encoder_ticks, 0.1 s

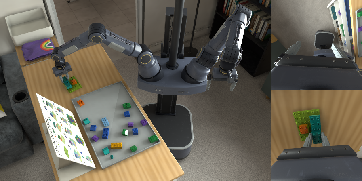R joints 64 33 -26 73 14 58 -128, 142 -719 55, 0 0 -100, 62 -78 0, 30. L joints -13 5 1 94 -19 87 17, 387 218 310, 0 0 -100, 0 -100 0, 110. Torso joints 542. Base. Camera 1352 -136 1348, -66 -6 -75, -7 100 -1
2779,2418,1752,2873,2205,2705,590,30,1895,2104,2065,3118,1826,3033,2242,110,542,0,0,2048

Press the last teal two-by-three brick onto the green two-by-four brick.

2779,2420,1753,2878,2205,2699,591,0,1895,2104,2065,3118,1826,3033,2242,110,542,0,0,2048
